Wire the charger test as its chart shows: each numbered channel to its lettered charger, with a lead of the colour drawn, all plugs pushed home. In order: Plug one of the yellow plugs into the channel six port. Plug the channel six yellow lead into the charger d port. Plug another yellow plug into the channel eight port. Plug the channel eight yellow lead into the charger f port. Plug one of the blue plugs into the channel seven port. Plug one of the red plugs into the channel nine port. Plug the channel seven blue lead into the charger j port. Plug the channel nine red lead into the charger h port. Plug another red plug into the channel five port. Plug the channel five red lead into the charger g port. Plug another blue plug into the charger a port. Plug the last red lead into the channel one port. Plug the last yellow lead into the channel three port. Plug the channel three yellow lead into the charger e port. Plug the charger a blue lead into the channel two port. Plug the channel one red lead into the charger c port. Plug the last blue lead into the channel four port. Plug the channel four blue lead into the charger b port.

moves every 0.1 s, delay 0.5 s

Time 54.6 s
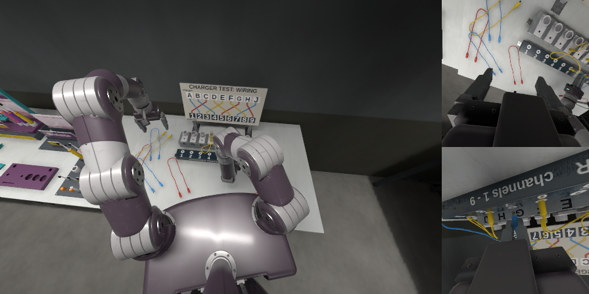C558 R525705367528550582405500532011e506607323 L420644368500600500599500516094e435551310

R501506500
R501505499
R500506499
R501508499
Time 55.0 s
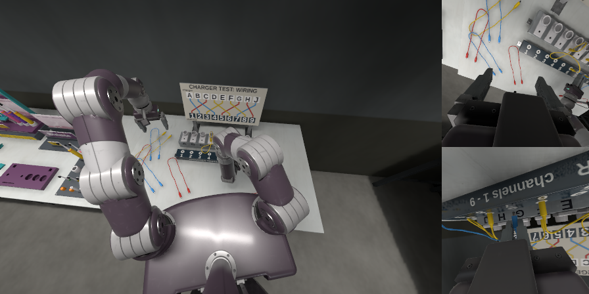C558 R526706367528550582405500532011e506609323 L420644368500600500599500516094e435551310

R501509499
R501510499
R501508499
hold
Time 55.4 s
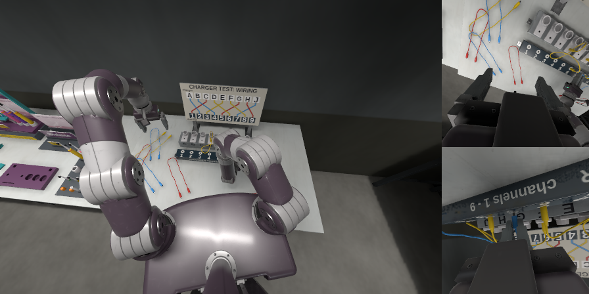C558 R526708368528549582405500532011e506612324 L420644368500600500599500516094e435551310

hold
hold
R500503499
R500500499
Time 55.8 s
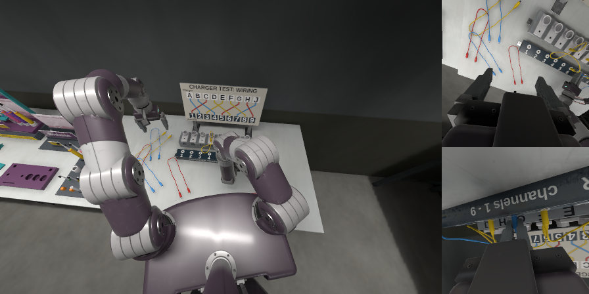C558 R526710368528548583405500532011e506614324 L420644368500600500599500516094e435551311

R500499499
R500499499499500500517
hold
hold
hold
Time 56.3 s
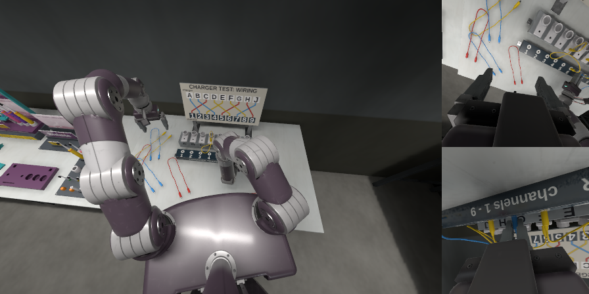C558 R526710368528549582405500532011e506613324 L420644368500600500599500516094e435551310

R500498498e502498497
R498490491
R496480481500499500500
R498471473
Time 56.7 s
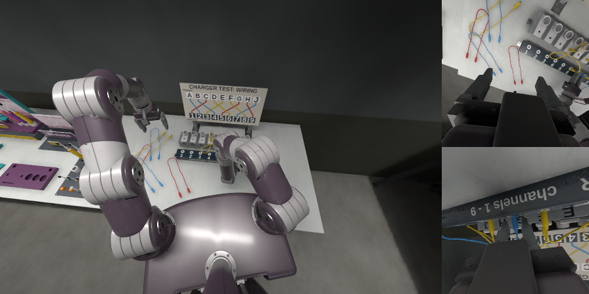C558 R526710367528550582405501532028e506613323 L420644368500600500599500516094e435551310

R502464471500499500504
R509467477500500500500
R513474484
R510485492501502500500
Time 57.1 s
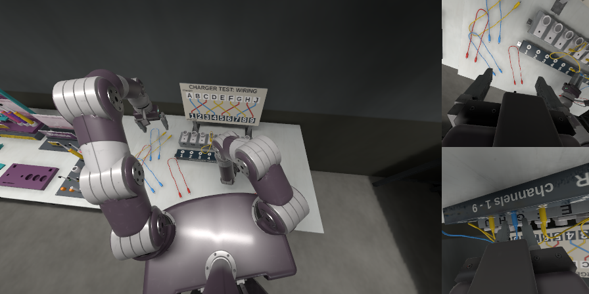C558 R524706363527550582405500531028e504609320 L420645368500600500599500516094e435551310

hold
hold
hold
hold
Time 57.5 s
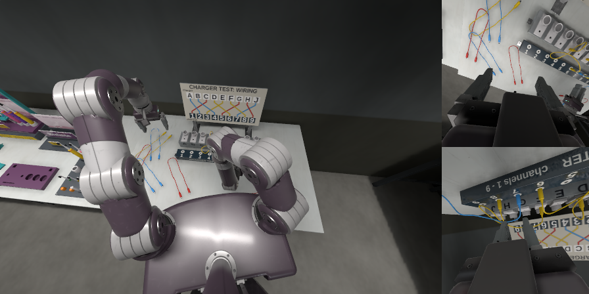C558 R527692353526551582405500531032e503596315 L420644368500600500599500516094e435551310

B501501494
B502503484
B502505472
B503506462
